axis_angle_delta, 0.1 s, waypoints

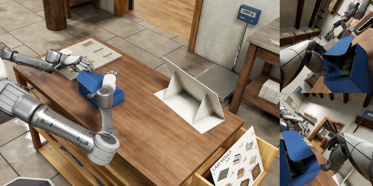R 622 -129 190, 49 43 -76, 55 52 65, 63, tips 12 11 134, 25 90 135, 7 90 135, -11 91 132. L 627 101 140, 48 -54 -69, -29 64 -71, 45, tips 14 -20 134, 25 -82 135, 6 -80 135, -11 -79 131. Base. Camera -165 -1187 1189, 54 56 -63, 74 -67 5

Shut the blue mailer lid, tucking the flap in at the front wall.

right position: -1.2 1.8 3.0; rotation: 0.00 0.61 -0.80 24.9; gripper: 8.8; thumb: -0.2 -1.4 0.0; index: 0.0 1.3 0.0; middle: 0.0 1.4 0.0; ring: 0.0 1.4 0.0
left position: 0.1 0.1 -0.1; rotation: -0.24 0.30 0.92 0.7; gripper: 4.3; thumb: 0.0 -0.2 0.0; index: 0.0 0.1 0.0; middle: 0.0 0.1 0.0; ring: 0.0 0.0 0.0
base: -0.1 -0.1 0.0
